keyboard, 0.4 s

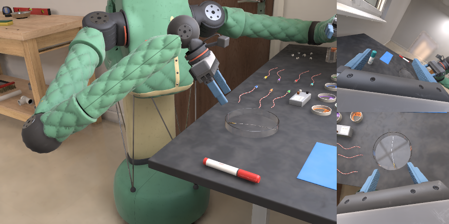R 141 353 869, 52 84 -14, -26 0 -97, 74. L 510 233 936, -37 7 -92, -90 -27 34, 110. Camera 1246, -2 42 91, 100 5 0

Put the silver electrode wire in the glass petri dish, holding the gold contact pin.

R> a27 r26 w7 z6
